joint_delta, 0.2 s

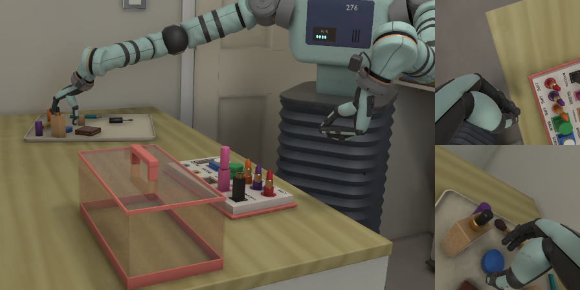R joints 31 64 -19 55 56 -83 100, 468 -686 838, 0 0 -100, 14 -99 0, 45, tips 13 10 105, 20 68 105, 5 68 105. L joints 68 21 -14 47 100 -123 146, 623 113 954, -9 -88 -47, -4 -47 88, 0, tips 10 -34 103, 18 -38 104, 3 -42 105. Torso joints 263. Base. Camera 1614 347 1195, -87 -41 -27, -43 90 4

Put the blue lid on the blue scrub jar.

R502484491474479531493501t500500500i500500500m500501500 L500500500501501499501500t501498499i500498500m500501499 B500500500
